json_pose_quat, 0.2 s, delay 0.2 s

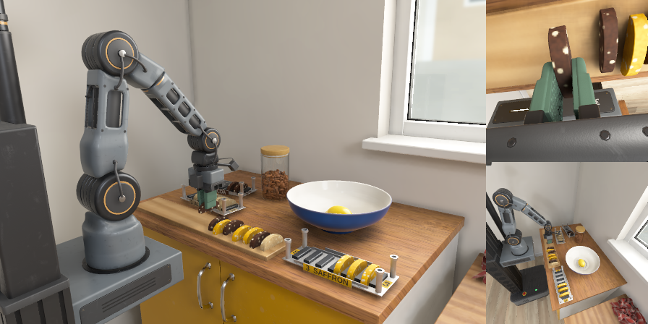R 349 -23 977, 0 0 -100, 0 -100 0, 14. Base. Camera -378 -805 1362, 73 64 -24, 65 -76 -3
{"arm": {"position": [0.349, -0.023, 0.977], "rotation": [0.000, -1.000, -0.002, 0.002], "gripper": 0.014}, "base": [0.000, 0.000, 0.000]}

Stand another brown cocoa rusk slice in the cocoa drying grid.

{"arm": {"position": [0.424, 0.027, 0.994], "rotation": [-0.002, -1.000, -0.009, 0.004], "gripper": 0.012}}
